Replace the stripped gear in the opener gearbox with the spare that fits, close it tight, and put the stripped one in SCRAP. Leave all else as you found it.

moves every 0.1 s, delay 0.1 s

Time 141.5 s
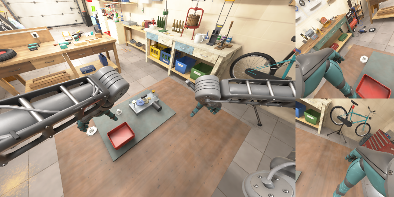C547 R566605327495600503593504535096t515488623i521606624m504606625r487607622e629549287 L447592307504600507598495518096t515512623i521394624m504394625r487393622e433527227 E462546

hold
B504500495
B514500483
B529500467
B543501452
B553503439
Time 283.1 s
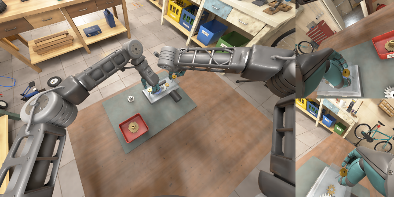C564 R538623349500600500579500561033t515522624i523570625m506571625r490540566e588547287 L498622326499600500413499549033t515477624i524429625m506429625r490459565e423576276 E492564

R501500499500449500500e542498478 L500499499500448499500e455484484
R500500500500454501500 L501500499500453499500
R500500500500458501500 L500500500500457499500e477474489
R501499501500460501500 L500500500500460499500
R501499501500462500500 L500499500500463499500
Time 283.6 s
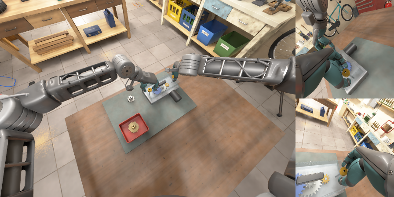C564 R538624348500600500505500600033t515522624i523571625m506571625r490540566e608547277 L498623326499600500406499465033t515477624i524429625m506429625r490459566e402569269 E492564

R500500501500464500500e516505487 L501500499499464499500e498488499
R500500500500465501500 L501500500499464500500e501507501
R500499501500466501500 L501500500500465500500
R501500501500466500500e508514497 L501500501500466500500
R500501501500466500500e507527500 L500500501500466500500
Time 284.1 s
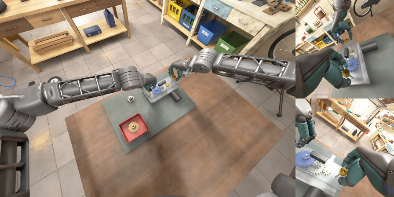C564 R538623349500600500445500583033t515522624i523571625m506571625r490540566e616550271 L499623325500600500446500416033t515477624i524429625m506429625r490459566e401565269 E492564

R499500500500465500500e505536503 L500500501500465500500
R500500500500464500500e500537506 L501500500500465500500
R501500500500463500500 L500499500500464500500
R500501500500459500500 L500500500500459500500
R499499500500454501500 L501500500500454500500
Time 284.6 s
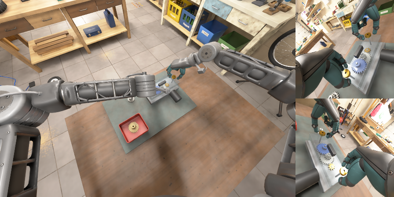C564 R538623349501600500406501534033t515522624i523571625m506571625r490540566e617565273 L498623326500600500506500400033t515477624i524429625m506429625r490459566e411563273 E492564

R500500501500449501500 L501500501499449501500
R500500501500444501500e455506530 L501500501499445501500e550505509
R499500500501442500500 L501500500499442501500e553493505
R499499500501441500500t500501500i500499500m500499500 L500500500500441501500e552494502
R500499500501441499500t500505500i500496500m500496500 L500499500500441501500t500496500i500509500m501504500e548500499
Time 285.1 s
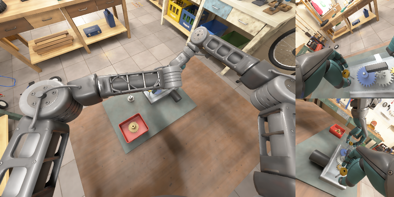C564 R538623349499600500418499443033t515522624i523570625m506571625r490540566e598570287 L499622326500600500586500449033t515477624i524429625m506429625r490459566e435564278 E492564

R500500500500441499500i500496500m500496500 L500501499500442501500e547494496
R500500500500446499500t500505500i500495500m500496500 L500500499500447500500t500496500i500504500m500504500e541486494
R499500500501454499500t500504500i500495500m500495500e458484506 L500499501501455500500t500497500i500502500m500504500e533487493
R501500501501460498500t500504500e469476502 L500500500500461500500t500497500m500504500e528494493
R502499501501470498500t500502500i500500499m501500500 L501500500500470500500t500497500m500504500e520498494
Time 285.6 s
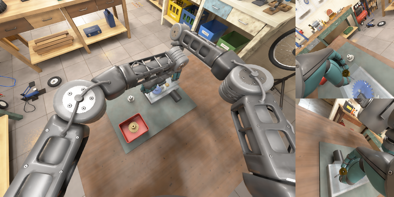C564 R538623349499600499498499400021t515528624i523564625m506565625r490540566e571567294 L499622326500600500592500538022t515472624i524437625m506435625r490459566e457560276 E492564

R501499500500484499500t501507498i500498499m500499499r500501498 L500499500500484500500t500501500i500499500m500499500
R500500500500501500500t501508497r500500497e499496499 L500500500499502500500t501495499i499502500m500502499
R500500500500518500500t500506498r500500497 L500501500499519500500t501489497i499505499m499505498r500500497e490498502
R500500500501535499500t500507498r500500497 L500501500500535499500t501486496i499507498m499507498e475500506
R501500500501549499500t500508498i499497499m500497499r500500497 L500501499500549499500i499507498m500507498r500500497e462508509
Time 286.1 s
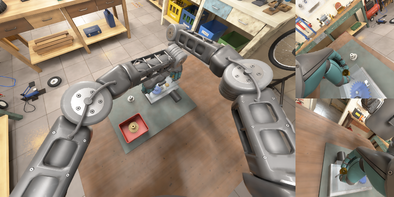C564 R538623349500600500502500400018t515530624i524563625m506564625r490540562e566563295 L499622326499600500591501541017t516469624i524439625m506437625r490459564e461559275 E492564

R501500500500557500500t501509498i499496499r500500497 L500500500500558499500t500487496r500500497e455509508
R501500500500561500500t502510497i499495499m500495498r500501497 L500500500501560500500t500485496i499507498m500507498e451509505
R500500500500561500500t502512496r500501497 L500500500501560500500r500499497e451495501
R500499500500561500500t503512496i499494498m500494497e565496473 L499500500500560500500r500499497
R500499500501560501500t502514496i499492498m500492498r500501498 L499501500500559500500i499506498m500506497
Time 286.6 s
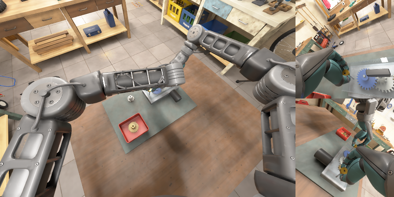C564 R538623349501600499415501447016t515532623i524563625m506564624r490541558e591560289 L499622326500600500582500443015t516469624i524440625m506438625r490459559e439561278 E492564

R500500501501558501500e549489469 L499501500500557500500t499487496i499505498r500499497
R500500501501553500500t502514496r500501499 L499501500500553500500t498489497i499504499m500504498
R500500501501545500500 L498500500500545500500r500499498
R500500500501540500500e513478484 L498500500500539499500t498488496m500505498
R501500500500537500500 L498501501500536499500i499506498
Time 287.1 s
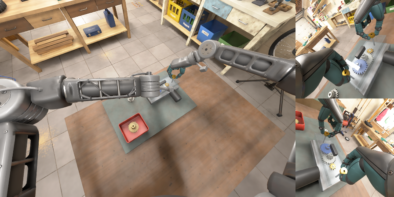C564 R538623349500600500407501537016t516532624i524562625m506563625r490542556e613554275 L499622325499600501503501400016t516469624i524439625m506437625r490457556e415557274 E492564

R501500501500533500500e496467492 L498501501500532500500t498489497
R501500501500529500500 L498500501499529500500
R501500501500528500500t502512497i498494498m499494498r500501500 L498500501499527500500t498487496i499507498m499507498
R501500501500527500500t501514496i498493497m499493497e487478499 L498501502499526499500
R501501500500529499500m500494497e494494501 L499501502499528499500t498488496e489503496
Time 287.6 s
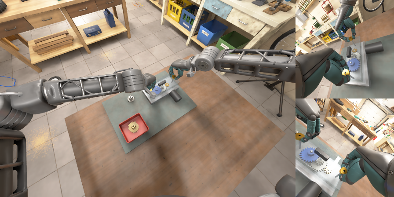C564 R538623349499600500441500580016t517532624i524562625m506563625r490543556e611538271 L499623325499600501449500414016t516468624i524438625m506437625r490457555e404560270 E492564

R501501500500533499500t500513496e500509505 L499500502499531500500t498489497m500507497
R501500501500536499500t500513496i499492498e502518508 L499500502500533500500t497490497i498506498
R501500501500536500500e498523512 L499500502500535500500t497491497m500506497
R500500501500537500500e494525515 L498500502499537500500m500505498e504527503
R500500501500539500500e488521517 L499500502499538500500t498492497i499506498
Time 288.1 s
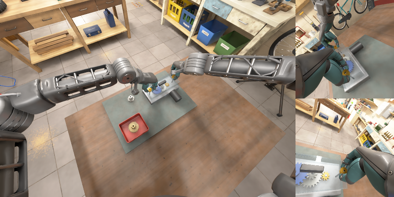C564 R538623348500600499496501600016t516532624i524562625m507563624r490543556e610542274 L499623325499600501410500457016t515469624i523438625m506437625r490457555e401564268 E492564

R501500501500540500500 L499500502499539499500t498490497i499507498m500507498
R501500501500545499500 L499499502499544500500t498488496i499508497m500508497
R501500501500550499500e459499522 L499499502499549500500t498487496
R501500501500554499500 L500500502499554500500
R501500500500557499500i499494498e453502519 L500499502499557500500t498489497
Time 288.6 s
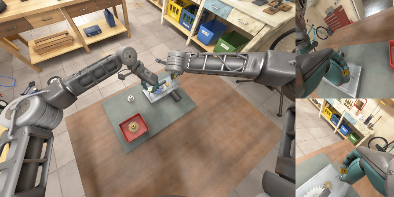C564 R538623349499600500569501572016t516531624i524561625m507562624r490543556e597547284 L498623325500600501406499534016t515468623i524438625m506436625r490457555e412575273 E492564

R501500500500545499500t501506498i499497499m500498499 L501499501499546500500t499495499i499504499m500504499
R501500500500526499500t501500500i500501500m500501500 L501499500499526500500t500501500i500499500m500499500
R501500499500511500500t501498500i500503500m500503500 L500499500499510501500t500503500i500497500m500497500
Rt500496500i500505500m500505500 L501499500499503501500t500504500i500496500m500496500
R500500500t500494500i500508501m500506501r500499503 Lt500507500i500493500m500494500r500501503
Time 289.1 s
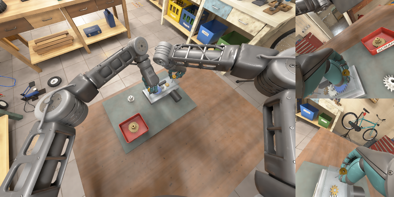C564 R538623348500600500597500525021t516528624i524563625m507565624r490543556e582549290 L498622326500600500438500579021t515470624i524436625m506434625r490457555e432575278 E492564

Rt499494500m500505501r500499505 Lr500503506
Rt499497500i500504500r500499505 L500500500500500500500r500502508
R499500500500499500500r500499505 L500500500
R499499501500483500500r500499504e510493495 L500500500500484500500r500500504e480500497
R499499502500460500500r500498504 L500500499500461500500
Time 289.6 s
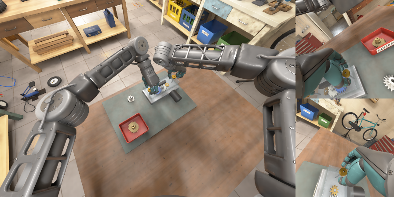C564 R538623348500600500596500527033t515522624i524571625m507570625r490542563e582549290 L499622326500600500437500578033t515476624i524429625m506429626r490460564e433575278 E492564

R500500501500446500500e539489483 L498500499500446500500t500501501r500500502e439502487
R500501499500443500500 L499500498499443500500
R500499499500447500500 L501500499499447499500e453486484
R501499500500453500500e536502480 L501500499500453499500
R500499501500458500500 L500500500500457499500
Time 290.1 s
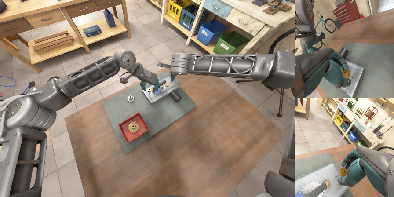C564 R538623349501600500536500593033t515522624i524571625m507570625r490540566e601546282 L499623325499600500400499498034t515478625i524429625m506428626r490460566e408573272 E492564

R500500501500460501500 L500500500500460499500
R501500500499462501500 L500500500499462499500e493472495
R501500500499463501500 L501500499499463500500e497480497
R500500501500465500500 L500500500500464500500e500500500
R501500501500466500500 L501500500500465500500e504510503
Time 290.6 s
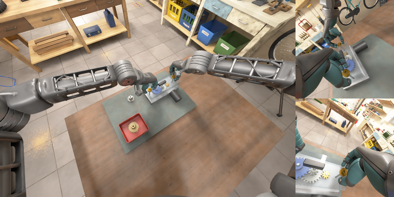C564 R538623349500600499468501595033t515522624i524571625m507570625r490540566e614549273 L499623325500600500425499434034t515478625i524429625m506428626r490460566e401561268 E492564

R500500500500466500500 L500499501500466500500
R500499501500466501500 L500500501500466500500
R499500501500466501500e505530502 L500500501500465500500
R500500500500465500500e502538505 L501500500500465500500
R501501499500464500500e497535507 L501500500500464500500
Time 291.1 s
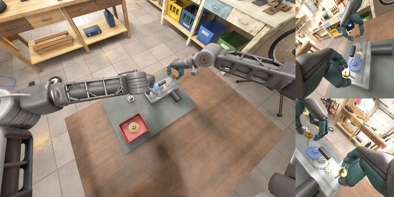C564 R537623349500600500420500560033t515522624i524571625m507570625r490540566e618557272 L498623325500600500477500403034t515478625i524429625m506428626r490460566e405563271 E492564

R500500500500459500500 L501500500500460500500
R500500501500454500500 L501500501499455500500
R500499501500450501500 L501499501499450501500e544502511
R500500501500446501500 L500500500499446501500
R499501500500443500500e446503531 L501500499500443501500e550504506
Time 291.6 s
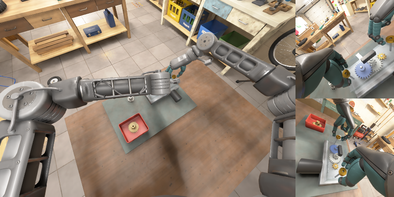C564 R538622349500600500401500485033t515522624i524571625m507570625r490540566e609569280 L499622326500600500553500415034t515478625i524429625m506428626r490460566e423563276 E492564

R499500500500441500500 L500501500500442501500e552505504
R499500500500441500500t500505500i500496500m500495500 L500499500500441501500t500494500i500504500m500506500e549500500
R500501500500441499500 L500501499499441501500e548489496
R500501499501446499500t500505500i500496500m500495500 L500500499499446501500t500494499i500505500m500506499e543483493
R500498500501455499500t500504500i500496500m500496500e458484506 L500498501500456500500t500495499i500504500m500505499e535485494
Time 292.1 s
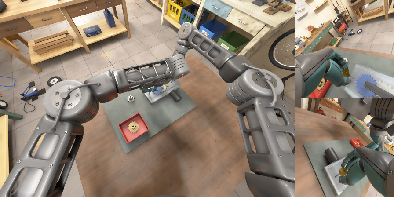C564 R537623349499600499464499407025t515527624i524567625m507566625r490540566e579570293 L499622325500600499600500504024t515472625i524433625m506434626r490460566e448564278 E492564

R501499501501463499500t500504500i500496500m500497500e468477503 L500500501500464500500t500497500i500504500m500503500e526493494
R501498501501467499500t500501500i499500500m500499500e475477501 L500500500500468500500t500497500i499500500m500501500e522496495
R501500500500478499500t500506498i499498499m500497499r500500499 L500500500500478500500t501491498i499502499m500503499r500500497
Rt501512497i499494499m499494498r500500497 Lt502484495i499505498m500505497
R501500501501509499500t501513496i499493498m499494497 L499501500500509500500t503485495i499506498m500506497r500500497
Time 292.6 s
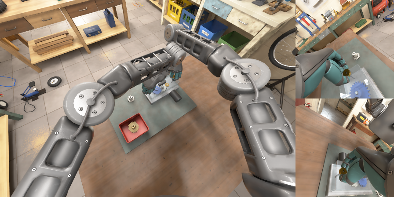C564 R537623349500600499518499402018t515531624i523565625m506562625r490540565e564562295 L499622325500600500583500556017t513469624i523436625m506438625r490460564e462560275 E492564

R501500501501525500500t501513496i499493498m500494497r500500497 L498500500500525500500t503484495i499508498m500507497r500500497e483497504
R501500501500541500500t501510497i499494498m500495498r500500497e525500498 L498500500500542500500e469502506
R500500501500553500500t502512497i499494499m500494498r500500497 L499500501500554499500m499506498r500500497e459511509
R500500501500560499500t503514496i499493498m500493498r500500497 L499500502501560499500r500499497e452510507
R500500500500562500500t503515496i499492498m500492498r500501497 L499499502501561499500e450505504
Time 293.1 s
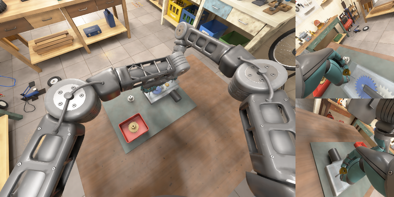C564 R538623349501600500457500410016t514532624i523564625m506562625r490540560e574562294 L499622325500600499600500496015t514468624i523437625m506439624r490459560e452561277 E492564

R500500500500562500500m500492497e568496477 L500499502501562500500r500499497e452490500
R500500500501561500500r500501498 L500500501501562500500
R500500500501559500500t502513496i499493498m500494497r500501498e555489469 L500500501501560499500
R500500500501557501500t502510497i499495499m500496499 L500500501500557499500m501505498r500499499
R500500500501551501500t502509497r500502499e530480475 L500499501500552499500
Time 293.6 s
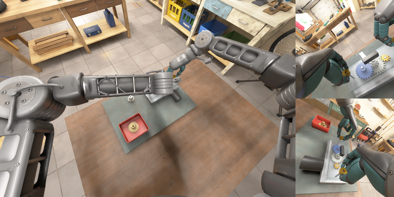C564 R538623349502600500400502495016t515531624i524563625m507561625r490542556e605558282 L499623325500600500545500411015t514468624i523437625m505439624r490458556e427558277 E492564

R500500500500543501500i499496499m499497499 L501499500501545499500
R500500500500539501500t502509498e506472487 L501500500501540499500t502486496i500506498m500504499
R500500500500535500500 L501500500501536499500t501488497i500505499m500503500
R499500500501531500500t502513497i499495499m500496499 L501500500500531499500t501490497i500504499m500502499
R499501501500527500500t502513496 L501500500500527500500t501489497m500503499
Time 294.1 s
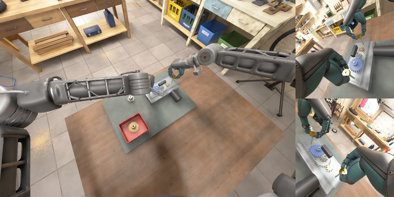C564 R538623349501600500422501563016t515530624i524563625m506561625r490543556e613545273 L498623326500600500472500404016t514469624i524437625m506439625r490457556e408559271 E492564

R500501500500525500500t503512497i499496499m500497499e482470499 L501500500500525500500e489501495
R500501500500525499500t503509497i499498499m500499499e487481500 L501500499500525499500
R500501500500528499500t503508498e493494502 L501500499500527499500t502490497
R500501501500530500500e499506504 L501500499500530500500
R500500501501532500500t503511497i500496499m500497499e501514507 L501500499500531500500
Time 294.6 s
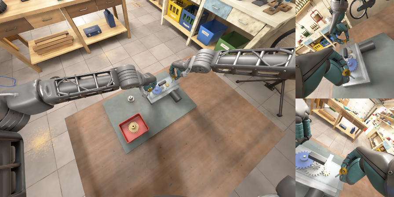C564 R538623349500600499459501591016t515531624i523563625m506561625r490543556e607533272 L498623326500600500431500427016t514468624i524437625m506438625r490457556e401561268 E492564

R500500501501533500500t503517495i499493498m500494498e500519510 L501500499500532500500
R499500501500535499500e496523514 L500499499500534500500e504526503
R499500501500538499500t504517495i499493498e491526518 L500499499500537500500
R499500501500540500500t504516495 L500500499499540500500
R500500501500545500500t504515495i499494498m500495498 L500499499499545500500t501490497i499506498
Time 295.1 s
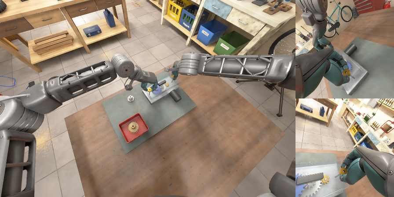C564 R538623348500600500520500598015t514531624i523563625m506560625r490543556e606543277 L498623326500600501402500480016t514468624i524436625m506438625r490457556e402570269 E492564

R500500501500551499500t504514496 L500499498500551500500
R499500501500556499500m500496498 L500499498500556500500
R499500501500559499500t504514496i499495499m500496499e453510521 L500499498500559501500m500505498e562497516
R499500501500548499500t502507498i500498499m500498499 L500499498500548501500t501495499i499503499m500502499
R499500501500529499500t501500500i500501500m500500499 L499498498499529501500t501500500i500499500m500499500
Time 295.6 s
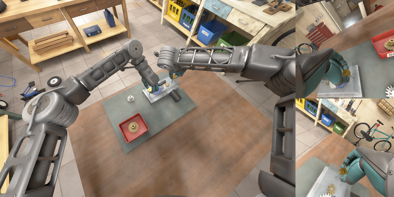C564 R538623349500600500591500543016t513531624i523562625m506561625r490543556e587546288 L499623326501600501426500567016t513469624i524437625m506439625r490457556e423576276 E492564

R499500500499513500500t501498500i500503500m500502500 L499499498499513501500t500502500i500497500m500497500
Rt502496500i500505500m500504500 L499499499t500503499i500495500m500495500
Rt502493500i500507500m500509500r500499503 Lt501506499i500494500m500492500r500501503
Ri500505500m500509500r500497506 Lt502506500r500502506
Rt501497500m500505500r500497507 Lt501504501i500497501r501502506
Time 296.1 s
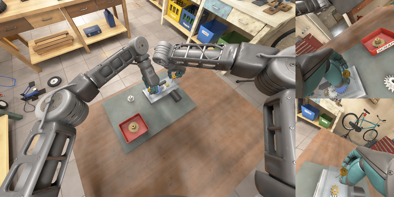C564 R538623349500600500597500526029t514524624i523569625m506568625r490542557e581548290 L499622325500600500439501579029t514475623i524431625m506431625r490458558e433575278 E492564

Ri500501501r500499506 Lr500501506
R501500500500496500500r500500504 L500500500500494500500
R502501500500478500500e516493494 L500501501501473501500r500500503
R502501499500461500500m500500501 L499501501501453501500
R501500498500454501500r500500501 L498501500500444500500e439499485
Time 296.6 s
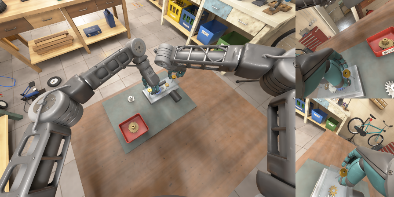C564 R538623349500600500589500545033t515523624i523571626m506571625r490540565e584547289 L499623326499600501421499562034t514478625i524429626m506429625r490460565e428576277 E492564

R501501499500454501500e538495482 L499500499500444499500
R501499500500458500500 L500500500500449499500e459481486
R500499500500463500500 L501500500500455499500
R500500500500466500500 L500500500500459499500
R500500501500468500500e525503486 L500500499500461499500e488473493
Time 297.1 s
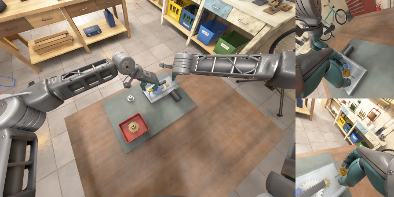C564 R538622348500600500534500594033t515523624i523571626m506571626r490540566e602545281 L498622326499600501403499476034t514478625i524429626m506429625r490460566e404569270 E492564

R500500500500469501500 L500500499500462499500
R500500500500469501500 L501500500500463499500e499492499
R501501500499468500500 L501500500499461500500e502516502
R501500500499465500500e515505489 L501500500499458500500e507534506
R501500501500463500500 L500499501500456500500e516535508
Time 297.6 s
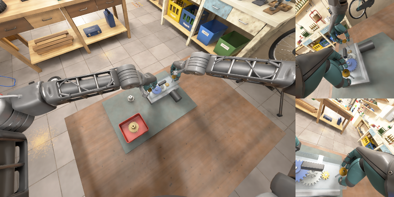C564 R538622349500600499477501597033t515523624i523571626m506571626r490540566e613548274 L499622325499600500440499420034t514478625i524429626m506429625r490460566e401563269 E492564

R501500501500464501500 L500499501501456500500
R500500500500465501500 L500500501500457500500
R499500500500465500500t500504501i500496500m500496500e506526501 L500500501500459500500t501496500i500504500m500504501
R499500500501464500500e504537504 L501501501500458501500t501494499i500503499m500501500
R500500500500463500500t500502500i500498500m500498500e499541507 L501500500500456501500t500496500i500503500m500503500
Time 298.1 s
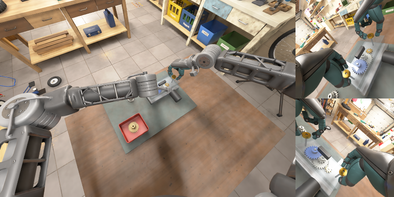C564 R538623349500600500423501564029t515524625i523569626m506569626r490540566e618555271 L499623326500600500513500401030t515476624i524431626m506431626r490460566e412573273 E492564

R501499500500467501500t500502500i500498500m500498500e494533509 L501500499500460501500t500496499i500503499m500502499
R500500500500480501500t500504499i500498499m500498499 L500500500500476500500t500497500i500504500m500505500
Rt501511497i500494498m500495498r500500498 Lt500497500i500505500m500505500
Rt500502500i500498500m500498500r499500500 L499500500t500502500
R500500501500500500500t500505499i500497500m500497500r500500499 Lt501495498i500501499m500501499
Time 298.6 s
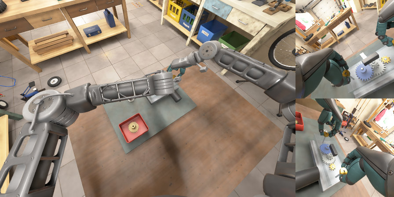C564 R538623349500600500405500532018t515531624i523564625m506564624r490540565e617568274 L499623326500600501555501416020t515472624i524437625m506436625r490460566e425575277 E492564

Rt501512496i499494498m500495498r500500497 Lt501487496i499503498m500503498r500500497
Rt502518494i499491497m500493497 Lt502481495i499506498m499506497
Rr500500497 Li499507498r500500497
R500500500500504500500i499491498m500493498r500500497 L499499501500506500500i499508497m500507497r500500497
R500500500500519499500 L499500501500524500500t502484495i499509497
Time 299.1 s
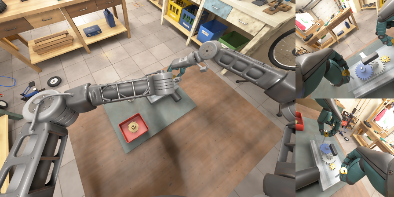C564 R538623349500600499405500532016t515532623i524564625m506562624r490540561e616568274 L499623325500600501554501416016t515469623i524437625m506438624r490460562e425575277 E492564

R500500500500532499500t502517495r500501497 L499500501500541500500r500500497
R500500500501538500500i498490497r500501497 L499500501500549500500t501483495i499507498r500499497e458497488
R500500500500538500500 L499500501500550500500i498507498
R500501501500538500500 L499500501501549500500
R500501501500537500500t502515495i498491497r500501499 L499500501501548500500t499483494r500499498e470493487
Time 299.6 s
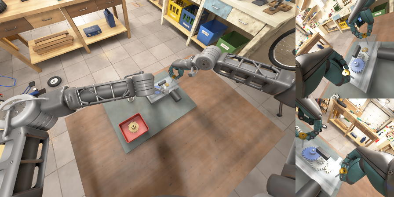C564 R538623349500600500438500578015t515532624i524563625m506562625r490541557e620564271 L499623325499600500483500401015t517468624i524438624m506438624r490459558e409574272 E492564

R500500501500537500500m500495497 L499500500500548499500
R500500501500536499500t502514496i499492498m500495498r500501499 L499499501500546499500
R501500500500534499500t502515495r500501499 L500499501500544499500
R501500500500533500500t502516494 L500500501500543500500t497485495i499509497r500499499
R501501501500533500500t502516495i498492497 L500499501500543500500
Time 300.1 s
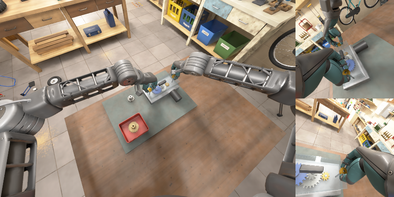C564 R538622348500600500496500600015t515532624i524563625m506562624r490543556e616562274 L499622325499600500417499445015t517467623i524437625m506438624r490458556e400573268 E492564

R500501501500534500500t502513496m500496498 L500499500500543499500e516510507
R500500501500535499500t503514496 L500499500500544499500e523507510
R501500501500540499500t504516495m499495498 L500499500501546500500
R501500500500544500500t505518494i498492498e466501520 L500499500501548500500t495486495i498510497m500507497
R500500501500545500500 L500499500500546500500
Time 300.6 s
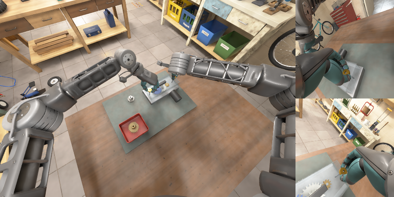C564 R538623348500600500558500581015t513532624i524562625m506561624r490543556e604562283 L499623325499600500402499521014t519467623i524438624m506437624r490457555e409579272 E492564

R500500501499543499500t506518494 L501499501500543500500t492486495i499508498m500508497
R500500501499538499500e468499513 L501499501501538500500e542493510
R501500501500532500500t507513496i499494498m500496499e472487509 L501499501501532500500t493490497i499504499m501506498
R501500501500520500500t503504499i500498499m500499499 L501499501500520500500t496497499i499501499m500502499
Rt502498500i500501500m500501500 Lt499502500i500497500m500499500
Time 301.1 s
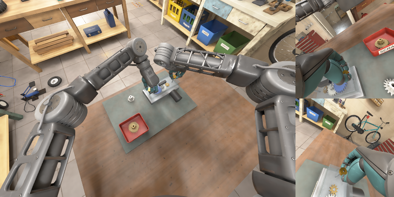C564 R538623348500600500596500528014t510532623i524562625m505561624r490543556e588561291 L498623325500600500436501577012t522466623i523441624m506437624r490457555e430578277 E492564

Rt502496500i499503500m500504500 L502499502501502501500t498504500i501495500m499497500
Rt503495500i499505500m500506500 Lt498505500i501494501m500495500
Rt504490501i500510500m500509501r500498504 Lt494510500i500491501m500492500r500502504
Rt505490501i500507500m501507501r500499505 Lt493511501i500492501m501493501r500503506
Rt503495501m501505501r500499506 Lt495507501r500502508
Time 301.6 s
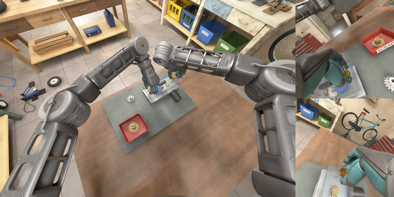C564 R538623349500600500597500525032t513523624i523571625m506569625r490542558e586560291 L499622325500600500439500579030t519475624i524431625m506430624r490458558e433577278 E492564

Rr500499506
Rt500501500 Li500499500r500500504
Rr500499503
hold
Lr500500501
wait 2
R500493500t500493500i500508500m500508500e499490499 L500493500t500507500i500492500m500492500
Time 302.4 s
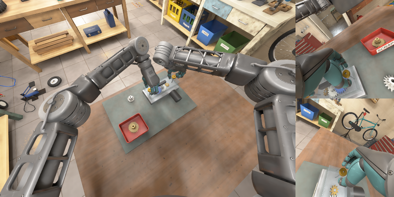C564 R538623348500600500597500525037t515520624i523572625m506573625r490540566e586560291 L499622325499600500439500579038t515480624i524428625m506427625r490460566e433577278 E492564

R500485499500499500500e500481497 L499485500500499500500
R501476498500493500500e505478495 L499476498500493500500
R501473494500485500500t500495500i500504500m500504500 L497473495500485500500t500504500i500496500m500496500
R502474489500473500500t500491500i500508500m500508500 L494474490500473500500t500508500i500492500m500492500e455494492
R503478484500463500500 L493478485500463500500e443494487
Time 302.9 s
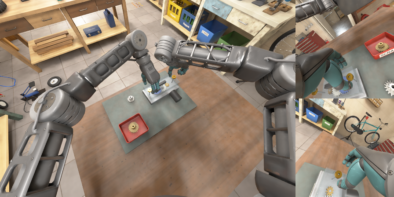C564 R538614347500600500594500535053t515513624i523581625m507581625r490540566e589552289 L498614324499600500431499572053t515487624i524419625m506419625r490460566e428574277 E492564

R504480482500458500500 L492479483500457499500t500505500e441493483
R504480481500456500500 L492480482500456499500e445491479
R503480482500456500500 L492480483499455499500e450486477
R503480482500456500500 L493480482499456499500e459478477
R504482482499458500500 L493482483499458499500
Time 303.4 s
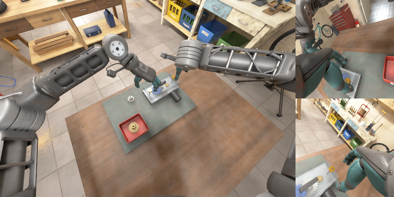C564 R540604339500600501546499589067t515505624i523588625m507588625r490540566e610548276 L494603316499600501400499507067t515494625i524412625m506412625r490460566e400569268 E492564

R504482484499461500500 L494483484499461499500
R503486489500471500500e522504478 L495487489499471499500
R501492493500482500500 L497492493499481500500
R500497497500491500500 L499496497500491500500
L500499499500497500500
